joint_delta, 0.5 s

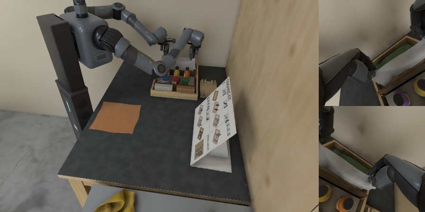R joints 33 38 -6 86 57 -81 -21, 660 -300 986, -2 2 -100, 80 60 -1, 0, tips 18 44 121, 24 57 124, 6 54 123, -14 43 56. L joints 94 9 -92 82 64 -93 132, 549 -149 990, 3 -3 -100, -81 -59 0, 0, tips 17 -43 121, 24 -57 124, 6 -55 123, -14 -43 57. Torso joints 703. Base. Camera -456 -1138 1679, 53 55 -64, 73 -69 1

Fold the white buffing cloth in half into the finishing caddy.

R473489493492488533487500t503521490i499488495m500490495r500500500 L471480476482475521513500t504480491i499513495m500509496r500500500 B500500500
